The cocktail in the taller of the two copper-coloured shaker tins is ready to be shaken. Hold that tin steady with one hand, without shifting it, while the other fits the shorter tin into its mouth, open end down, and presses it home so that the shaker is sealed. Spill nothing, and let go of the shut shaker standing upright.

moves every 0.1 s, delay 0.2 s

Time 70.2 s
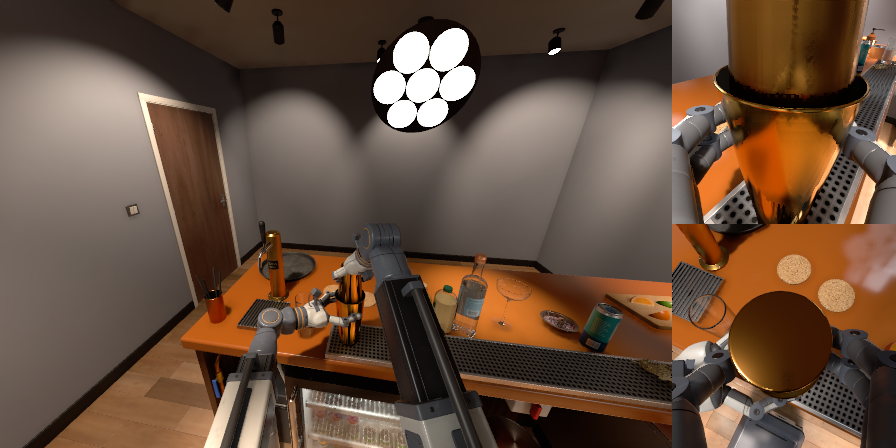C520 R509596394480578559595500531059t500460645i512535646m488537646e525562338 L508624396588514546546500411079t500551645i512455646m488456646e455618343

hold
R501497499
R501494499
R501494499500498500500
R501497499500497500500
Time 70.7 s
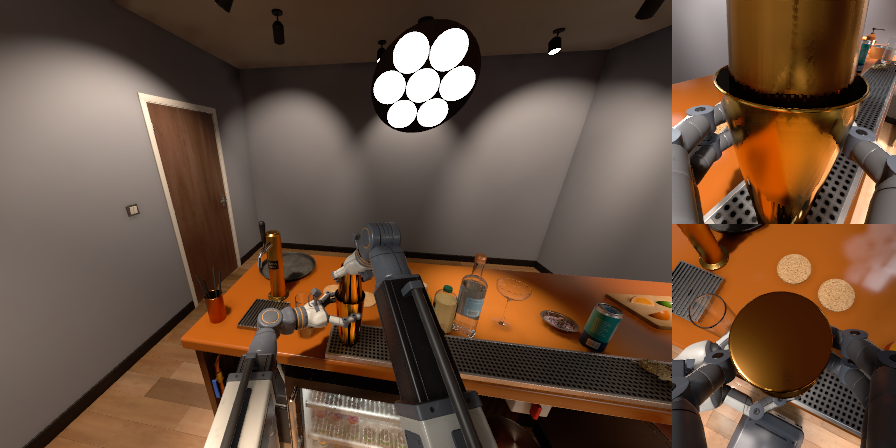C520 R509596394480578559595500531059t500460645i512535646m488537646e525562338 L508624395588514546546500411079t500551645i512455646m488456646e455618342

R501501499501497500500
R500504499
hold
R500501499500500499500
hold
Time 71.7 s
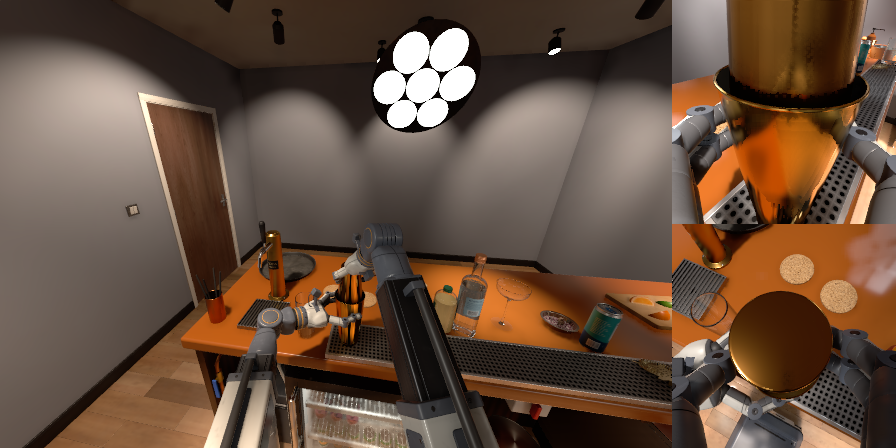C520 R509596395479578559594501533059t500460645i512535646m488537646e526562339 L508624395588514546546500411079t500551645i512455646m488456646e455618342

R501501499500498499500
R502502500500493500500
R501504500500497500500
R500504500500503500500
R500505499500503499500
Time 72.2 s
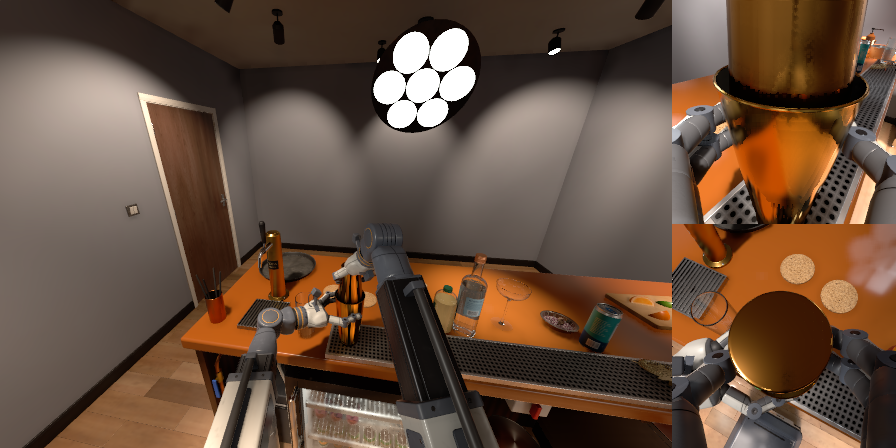C520 R509596395478578559594501535059t500460645i512535646m488537646e526563339 L508624396588514546546500411079t500551645i512454646m488456646e455618343

R500506500500500499500
hold
hold
hold
R501503501t500514498i500489498m500489498
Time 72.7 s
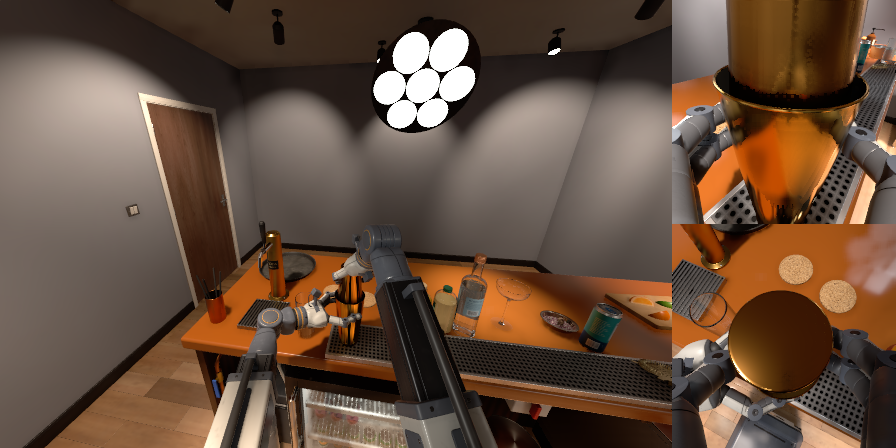C520 R509597395479578559594500533059t500460645i512535646m488537646e526563338 L508624396588514546546500411079t500551645i512454646m488456647e455618343

R501501500t500499500i500499500m500499500
R501500500t500499500i500502500m500502500
Rt500498500i500503500m500503500
Rt500498500i500504500m500504500
Rt500493500i500510500m500509500
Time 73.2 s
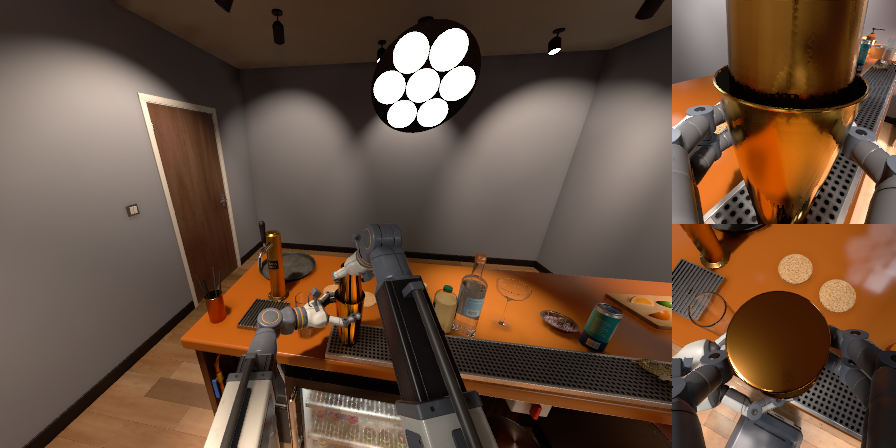C520 R509597395480578559594500533064t500457645i512537646m488538646e526563339 L508624395588514546546500411079t500551645i512454646m488456647e455618342

Rt500484500i500517500m500516500
Rt500483500i500518500m500516500
Rt500491500
Ri500506500
hold
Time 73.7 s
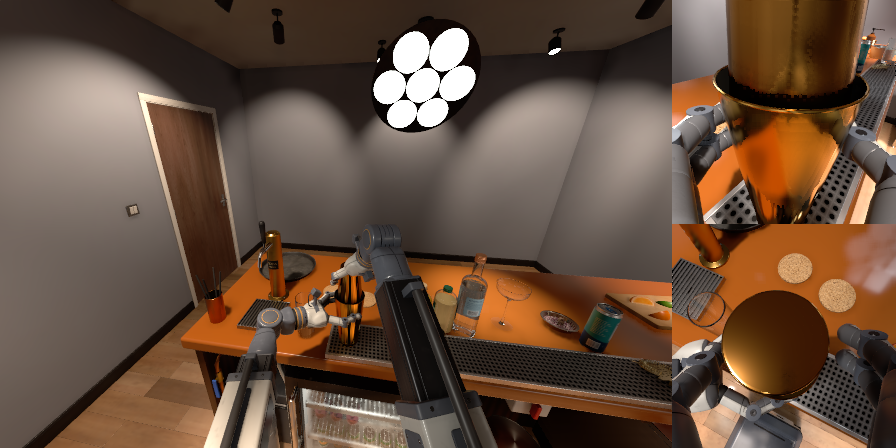C520 R509597395480578559594500533096t500441645i512554647m488554647e525563338 L507624395588514546546500411079t500551645i512454646m488456647e455618342

hold
hold
R500497498t500509500i500495500m500494500
R500496498
Rt500507500i500495500
Rt500501500i500495500m500494500
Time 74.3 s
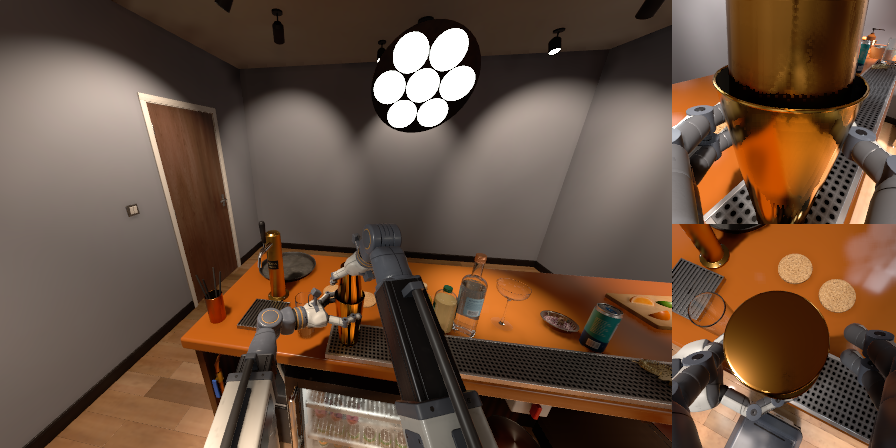C520 R509596395480578559594500533093t500445645i512555647m488555646e525563338 L507624395588514546546500411079t500551645i512454646m488456647e455618342

Ri500495500m500494500
R501498499i500495500
R501492499t500502500i500495500m500494500
R500486499t500504500i500495500m500495500
R500487499t500504500i500495500m500495500
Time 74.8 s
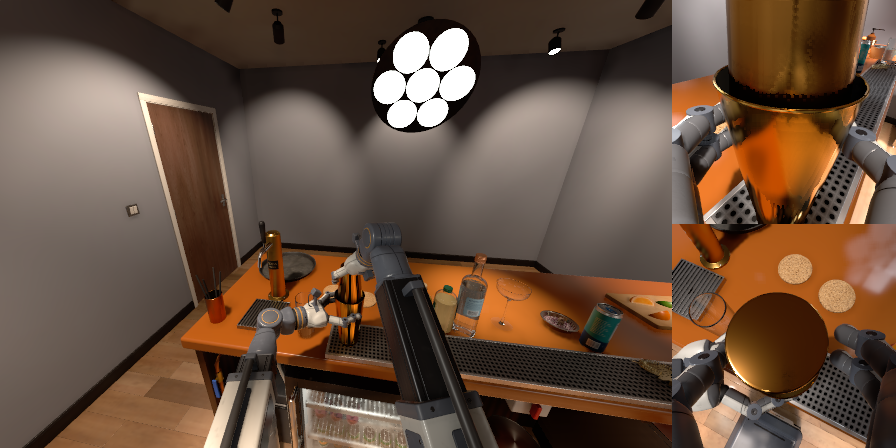C520 R509596395480578559594500533082t500449645i512548647m488547646e525562338 L507624395588514546546500411079t500551645i512454646m488456647e455618342

R500492499t500504500i500495500m500495500
R500499498t500503500i500495500m500495500
R500505498t500503500i500495500m500495500
R500509498500499500500t500504500i500495500m500495500
R500510499500497500500t500505500i500495500m500495500
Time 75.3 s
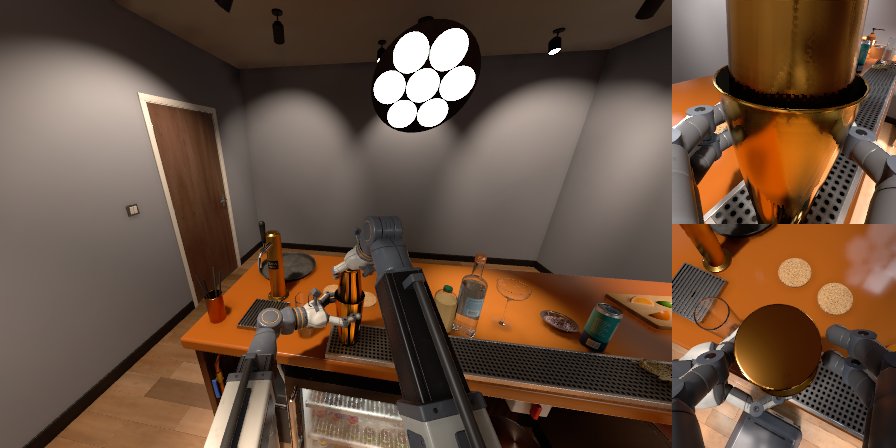C520 R509593395480578559594500533070t500454645i512541647m488539646e525559339 L507624395588514546546500411079t500551645i512454646m488456647e455618342

R501507499500496500500t500505500i500495500m500495500
R501504499500497500500t500500501i500495500m500500501
R500502499500503500500i500495500
R499502499500508500500i500495500
R499502499500504500500t500511499i500494499m500492499
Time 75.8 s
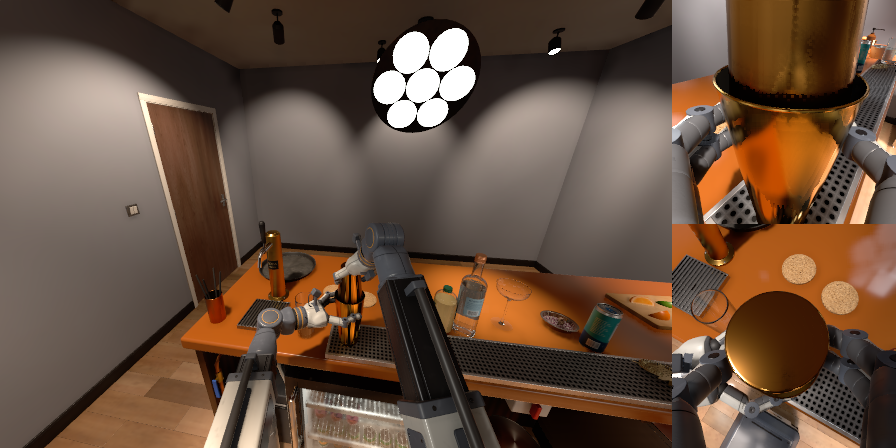C520 R509597395478578558593500537064t500455646i512535647m488537647e527562339 L508624395588514546546500411079t500551645i512454646m488456647e455618342

R500502499500497500500t500522496i500488497m500484496
Rt500530493i500481495m500478494
R501502499500499500500m500479495
R500502499t500529493i500480495m500478495
Ri500480496
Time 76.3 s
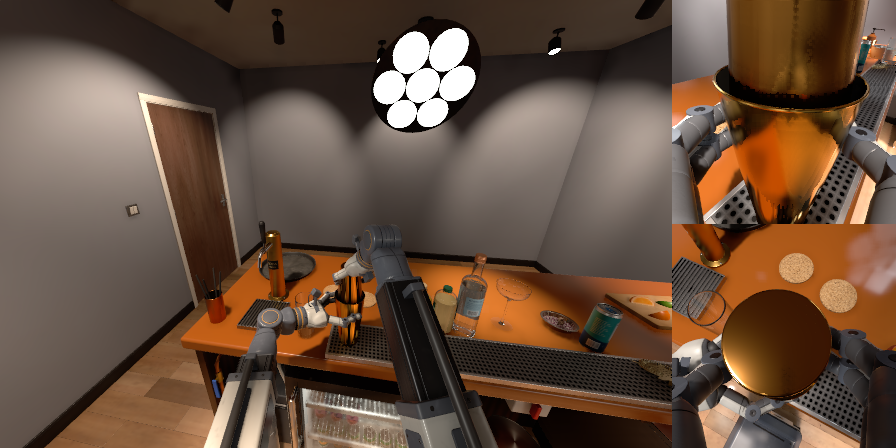C520 R509598395479578559594500534060t500458645i512534646m488536646e526564339 L507624395588514546547500412079t500551645i512454646m488456646e455618342

hold
hold
R500502499
R500504499
R500504499499500500500
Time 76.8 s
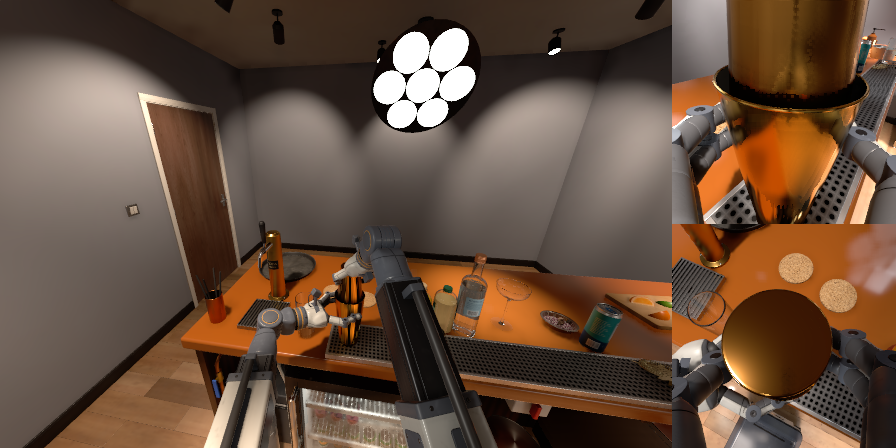C520 R509598395479578559594500533060t500458645i512534646m488536646e526564339 L508624395588514546547500412079t500551645i512454646m488456646e455618342

hold
hold
R501502500t500521496i500484497m500483497
R501501499t500507499i500495499m500494499
Rt500499500i500501500m500501500
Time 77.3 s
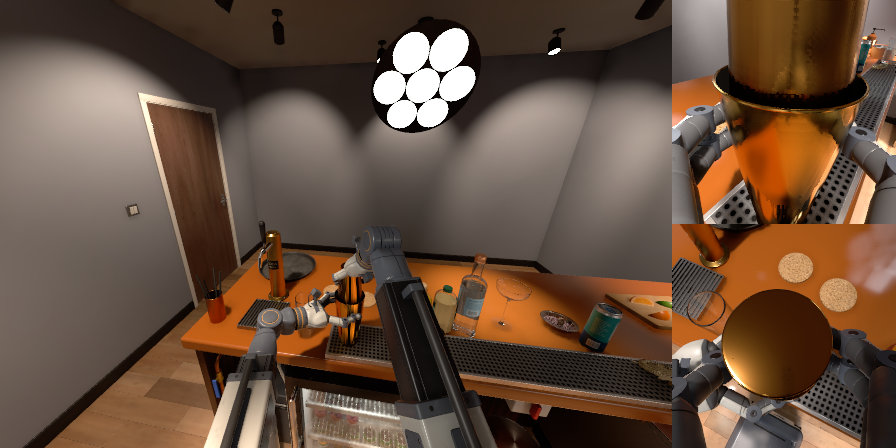C520 R509598395479578559594500533060t500458645i512534646m488536646e526564339 L508624395588514546547500412079t500551645i512454646m488456646e455618342

R500501499t500498500i500502500m500502500
Rt500498500i500503500m500503500
Rt500497500i500504500m500504500
Rt500489500i500516500m500515500
Rt500483500i500521500m500519500
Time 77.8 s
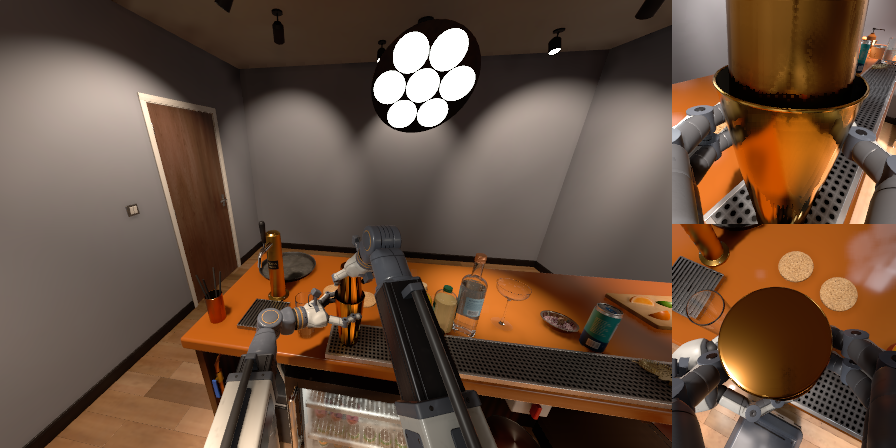C520 R509598395479579558594500533066t500454645i512536646m488538646e526564339 L508624395588514546546500411079t500551645i512454646m488456647e455618342

Rt500488500i500518500
Rt500495500
Rm500503500
Rt500501500
hold
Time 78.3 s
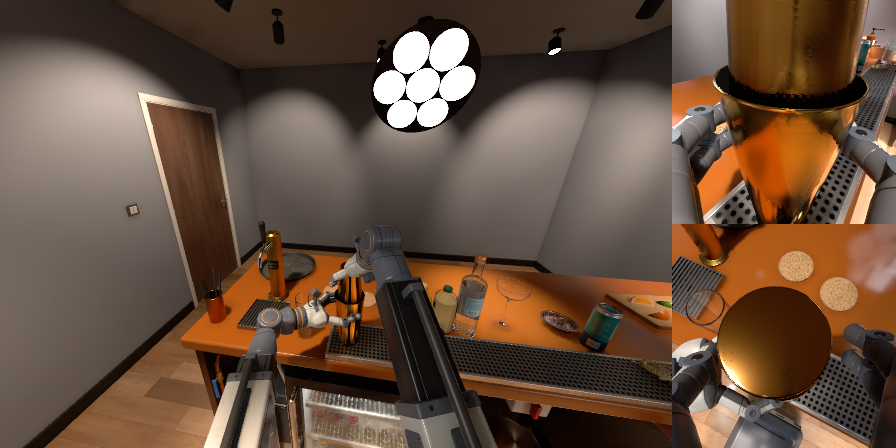C520 R509598395479579558594500533100t500441645i512557646m488558646e526564339 L507624395588514546546500411079t500551645i512454646m488456647e455618342

R501495496t500497500i500503500m500503500 Lt500485499i500513499m500512499
R503489491t500497500 Lt500501500i500500501m500500501
R506482485 Lt500501500i500499500m500499500
R510477480 Lt500502500i500497500m500497500
R514476477 L497495497499500502500t500503500i500497500m500497500
R518479476 L492490495497500506500t500507500i500492500m500490500
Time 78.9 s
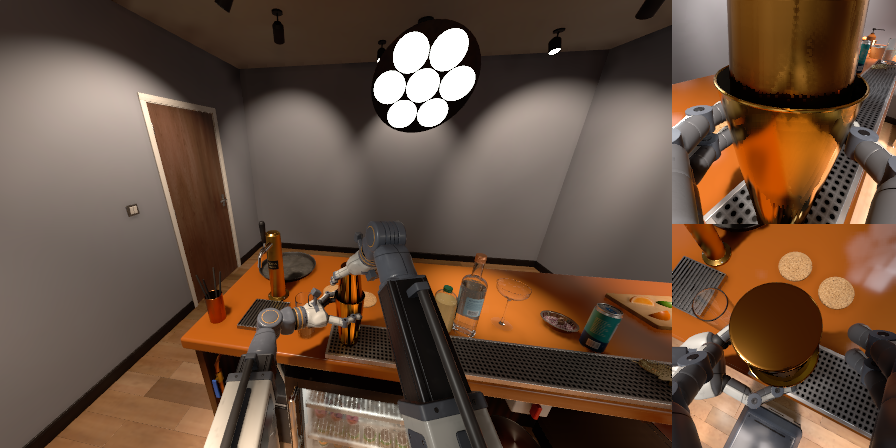C520 R511592390479579558594500533105t500439645i512560646m488560646e528559334 L507624395588514546546500411083t500553645i512452647m488454647e455618342

R522483476 L486483491495500510500t500513500i500484500m500482500
R525487476 L481477488493500513500t500513500i500483499m500482499
R526491477 L477473486492500515500i500488499m500488499
R525494480 L474473486492500516500
R521495483500500500500 L474474486492500517500i500498500m500498500
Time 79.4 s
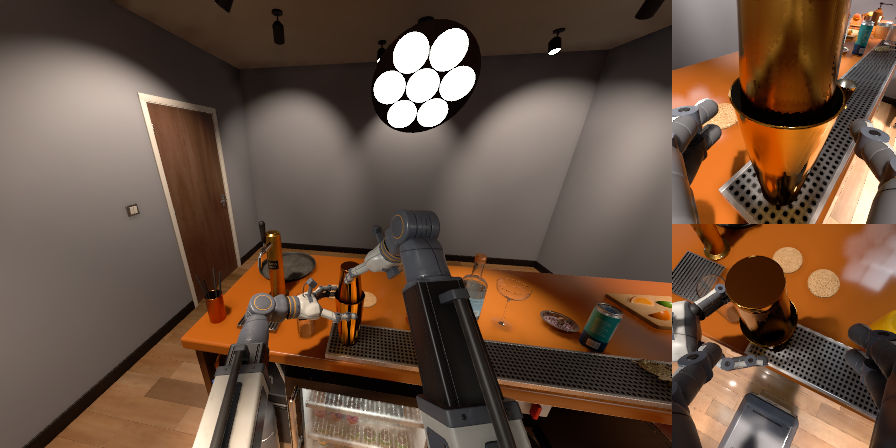C520 R521585379479578559594500533105t500438645i512560646m488560646e535554326 L501617392584530544547500411114t500567645i512436647m488436647e452607341

R517496487 L474474486491500517500
R511497491 L475476486492500515500
R505498495 L477479487493500514500t500499500
L480484489494500512500
L485487491494501510500
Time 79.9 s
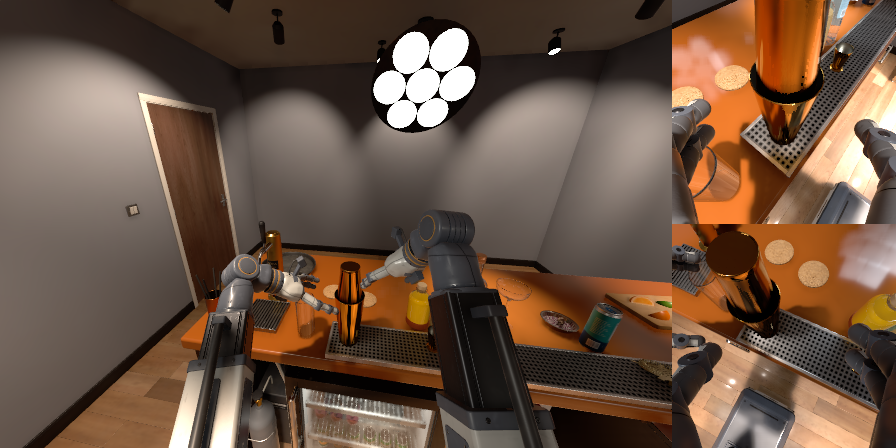C520 R530583373479578559594500533105t500438645i512560646m488560646e543553319 L487606385571559538547500412119t500569645i512433646m488433646e447583340

L490491494496501506500
hold
L499498498500500501500
hold
hold
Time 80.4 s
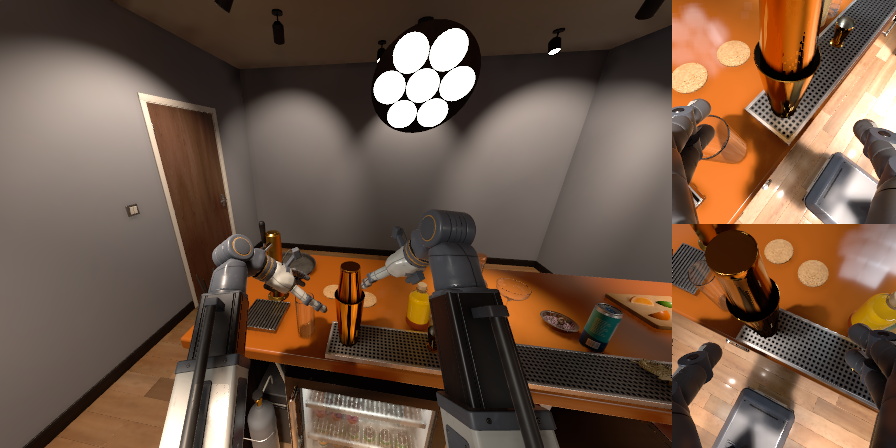C520 R530583373479578558594500533105t500438645i512560646m488560646e543553319 L481601382564569534547500412118t500568645i512433646m488433646e446572340

hold
hold
hold
hold
hold
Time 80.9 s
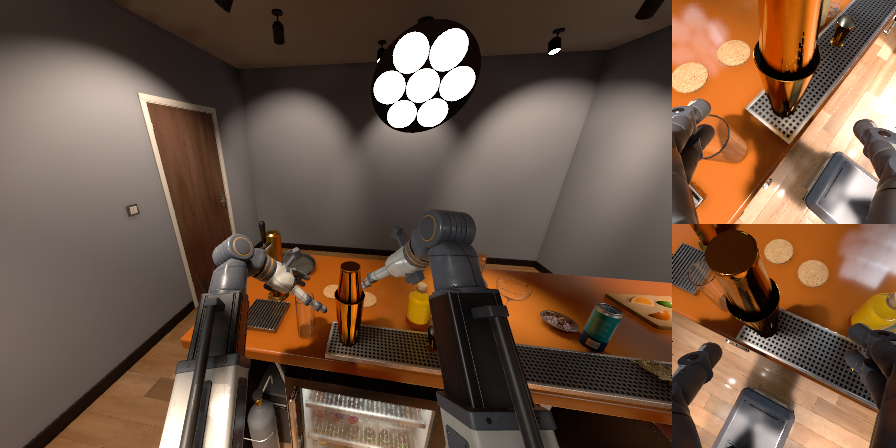C520 R530583373479578558594500533105t500438645i512560646m488560646e543553319 L481601381564569534547500411118t500568645i512433646m488433646e446572340

hold
hold
hold
hold
hold
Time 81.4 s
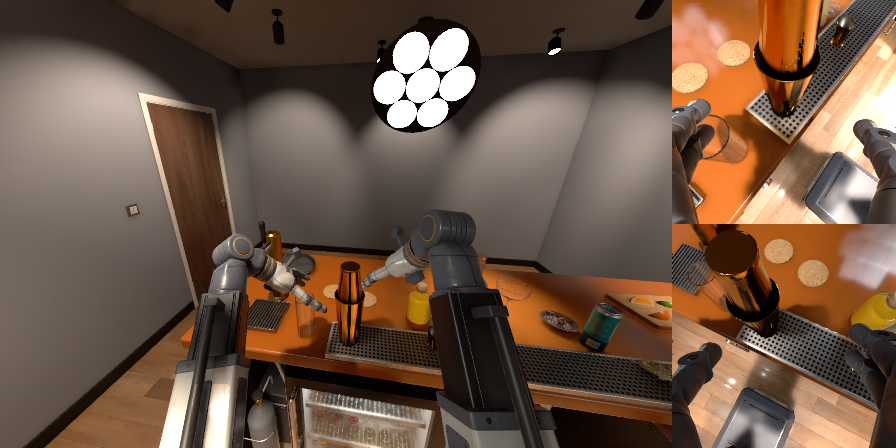C520 R530583373479578559594500533105t500438645i512560646m488560646e543553319 L481601382564569534547500411118t500568645i512433646m488433646e446572340

done
